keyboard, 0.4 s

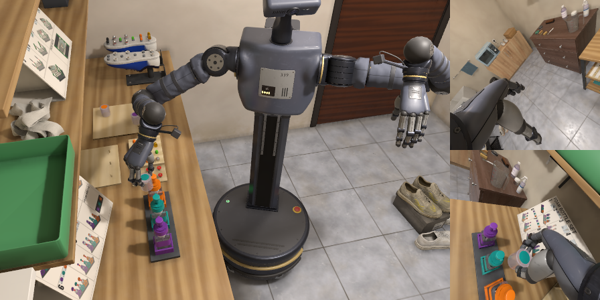R -258 955 899, 2 100 -1, -53 0 -85, 34, tips 15 22 124, 24 70 125, 6 70 125, -10 42 57, -22 41 52. L 499 712 866, 0 100 0, 15 0 99, 96, tips 15 12 123, 21 -106 124, 4 -106 125, -13 -107 122, -28 -104 102. Base. Camera 1184, 1 68 74, 100 -1 0

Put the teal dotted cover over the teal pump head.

R> d15 f12 s19 j2 x15
